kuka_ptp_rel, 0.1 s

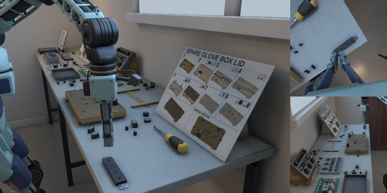R joints 47 60 -32 63 31 65 -57, 322 -572 87, 1 0 -100, -38 -93 0, 8. Torso joints 417. Base. Camera 143 -1171 422, 41 85 -33, 90 -44 -1

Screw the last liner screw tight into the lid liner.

PTP_REL {A1 -2.15, A2 -3.88, A3 1.01, A4 6.59, A5 -1.69, A6 -3.06, A7 -5.80}
GRIP(0.0)
